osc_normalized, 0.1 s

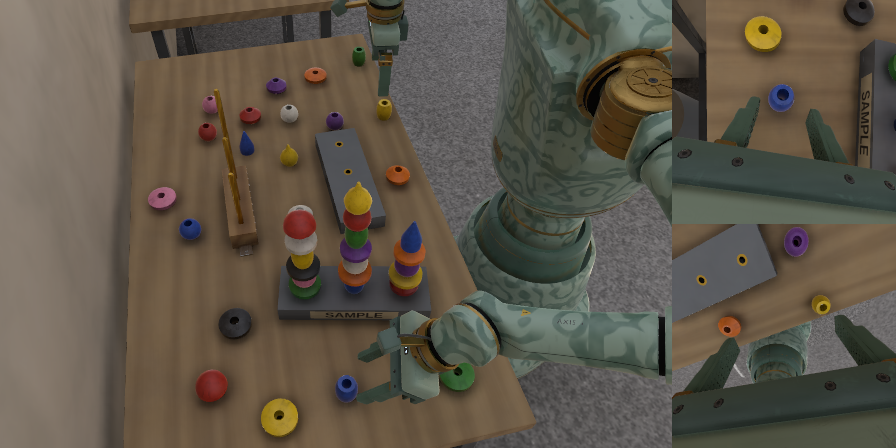R 391 -128 179, 0 0 -100, 0 -100 0, 110. L 468 463 66, 63 -6 -78, -11 -99 -1, 54. Base. Camera 530 777 826, -3 -62 -78, -100 6 0

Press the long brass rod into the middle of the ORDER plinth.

[0.000, 0.000, 0.000, 0.000, 0.000, 0.000, -1.00, 0.000, 0.000, 0.000, 0.000, 0.000, 0.000, 0.01, 0.000, 0.000, 0.000]
